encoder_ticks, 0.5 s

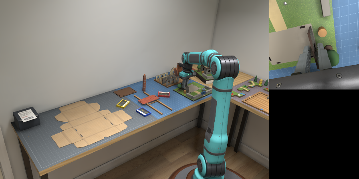R joints 30 3 108 0 69 -30, 583 -302 53, 0 0 -100, 0 100 0, 16. Base. Camera -553 1078 942, 69 -55 -47, -61 -79 3
2389,2077,3281,2047,2830,1706,16,0,0,2048

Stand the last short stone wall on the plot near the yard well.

2390,2072,3262,2048,2852,1701,16,0,0,2048
